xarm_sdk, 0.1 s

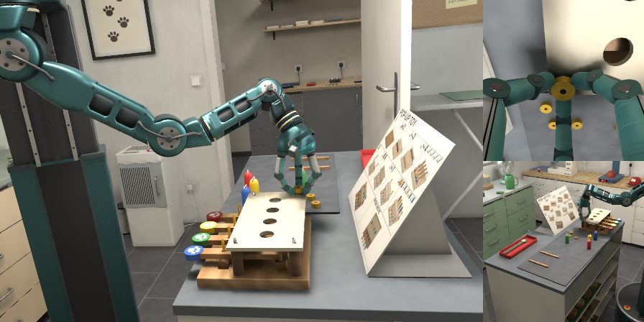R 162 565 112, -1 0 -100, -85 -53 1, 20, tips 0 -20 151, 16 9 151, -15 9 151. Base. Camera 1018 177 466, -92 27 -28, 30 95 -10
arm.set_servo_cartesian([162.2, 565.2, 112.0, 179.7, 0.3, -58.3])
arm.set_gripper_position(117)
arm.move_thumb(0.0, -19.8, 151.0)
arm.move_index(15.9, 9.2, 151.4)
arm.move_middle(-14.9, 8.6, 151.2)
base.move(0.0, 0.0, 0.0)

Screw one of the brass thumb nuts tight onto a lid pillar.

arm.set_servo_cartesian([161.9, 565.7, 112.9, 179.8, 0.1, -84.6])
arm.set_gripper_position(32)
arm.move_thumb(0.0, -13.3, 148.4)
arm.move_index(5.9, 3.8, 146.4)
arm.move_middle(-5.7, 3.3, 146.6)
